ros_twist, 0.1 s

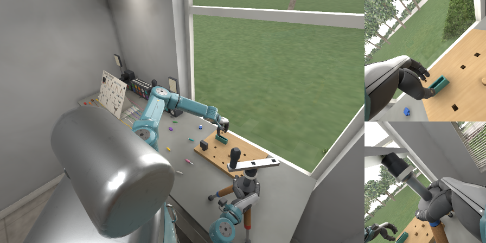R 421 228 233, 8 99 -9, 100 -9 -3, 35, tips 16 21 123, 24 74 124, 6 67 124. L 412 620 112, 0 -1 -100, -74 -67 1, 34, tips 15 -22 124, 23 -71 126, 6 -71 125. Base. Camera 215 -142 863, -4 76 -65, 100 0 -6

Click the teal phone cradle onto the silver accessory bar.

right_twist: {linear: {x: 0.000, y: 0.000, z: 0.000}, angular: {x: 0.00, y: 0.00, z: 0.00}}
right_gripper: {position: 0.020}
right_thumb: {thumb_x: 0.000, thumb_y: 0.000, thumb_z: 0.000}
right_index: {index_x: 0.000, index_y: 0.000, index_z: 0.000}
right_middle: {middle_x: 0.000, middle_y: 0.000, middle_z: 0.000}
left_twist: {linear: {x: 0.003, y: 0.019, z: -0.043}, angular: {x: 0.04, y: -0.04, z: 0.11}}
left_gripper: {position: 0.034}
left_thumb: {thumb_x: 0.000, thumb_y: 0.000, thumb_z: 0.000}
left_index: {index_x: 0.000, index_y: 0.000, index_z: 0.000}
left_middle: {middle_x: 0.000, middle_y: 0.000, middle_z: 0.000}
cmd_vel: {linear: {x: 0.000, y: 0.000}, angular: {z: 0.00}}
